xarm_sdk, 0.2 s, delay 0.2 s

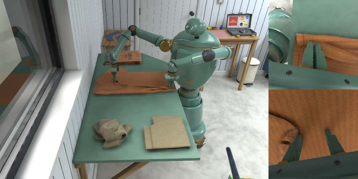R 306 -645 25, 0 0 -100, -94 -35 0, 50. L 305 -139 32, 0 0 -100, 35 -94 0, 4. Base. Camera 1883 69 1039, -79 -26 -55, -32 95 0
right.set_servo_cartesian([306.0, -644.8, 25.2, -179.9, 0.1, -69.7])
right.set_gripper_position(389)
left.set_servo_cartesian([305.1, -138.8, 31.8, 179.8, 0.1, 20.4])
left.set_gripper_position(27)
base.move(0.0, 0.0, 0.0)

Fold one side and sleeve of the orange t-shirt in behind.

right.set_servo_cartesian([275.4, -652.9, 24.7, -180.0, 0.1, -69.7])
left.set_servo_cartesian([305.1, -138.7, 31.7, 179.9, 0.1, 20.4])
left.set_gripper_position(0)
base.move(-0.1, 0.0, 0.0)
